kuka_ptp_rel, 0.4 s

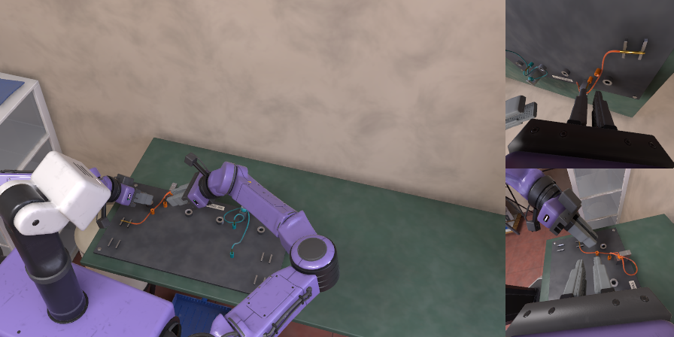R joints 99 30 73 91 128 48 -72, 515 57 132, -6 77 -64, 100 8 0, 18. L joints 76 68 92 127 37 57 -132, 516 157 78, 59 -35 -73, 23 94 -26, 14. Torso joints 640. Base. Camera -242 -426 1196, 65 23 -73, 37 -93 4

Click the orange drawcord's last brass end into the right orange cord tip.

R: PTP_REL {A1 -0.02, A2 -0.07, A3 0.05, A4 -0.01, A5 -0.13, A6 0.00, A7 0.14}
L: PTP_REL {A1 -0.44, A2 3.79, A3 5.87, A4 -7.03, A5 30.04, A6 1.51, A7 16.88}
